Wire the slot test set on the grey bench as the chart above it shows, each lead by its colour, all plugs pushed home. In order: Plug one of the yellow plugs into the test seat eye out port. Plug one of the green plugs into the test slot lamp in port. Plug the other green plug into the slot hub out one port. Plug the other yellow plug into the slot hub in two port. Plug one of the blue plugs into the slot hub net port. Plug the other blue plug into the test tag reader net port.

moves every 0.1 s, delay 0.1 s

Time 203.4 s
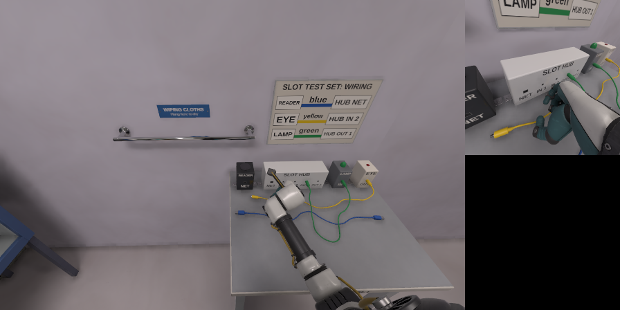C538 R546662388465587534570500571015t517526606i517569608m506544574r490541566l479539560e560631275

R476504500501486500500
R488501500500492500500
hold
hold
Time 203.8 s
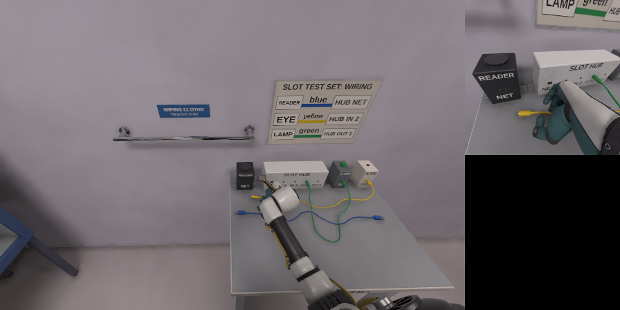C538 R534665388458587526553500585015t517526606i517569608m506544574r490541566l479539560e556632274

hold
R499499499
hold
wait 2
R492504504
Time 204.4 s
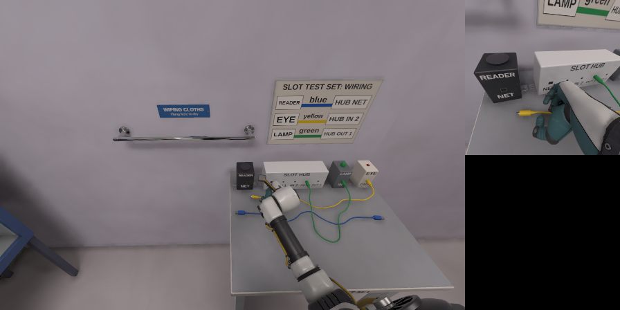C538 R534665388458587526552500585015t517526606i517569608m506544574r490541566l479539560e556632275

R485509508
R479513511
R479515510
R484515507
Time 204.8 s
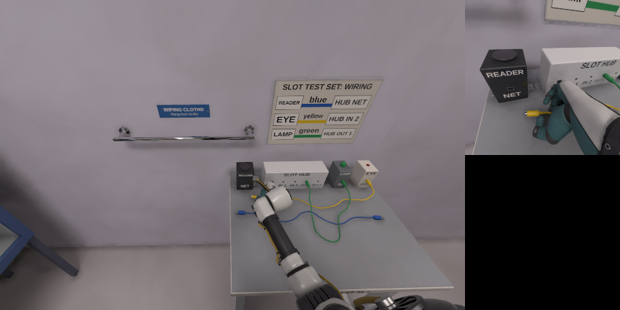C538 R529669391457587526552500585015t517526606i517569608m506544574r490541566l479539560e550632277

R492513503
R497511500
R499510499
hold
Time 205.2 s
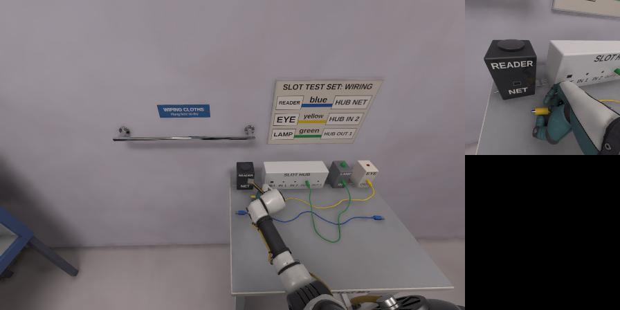C538 R526675393458587526552500585015t517526606i517569608m506544574r490541566l479539560e545632279

hold
R499502499
Rm500500501r500499500
hold
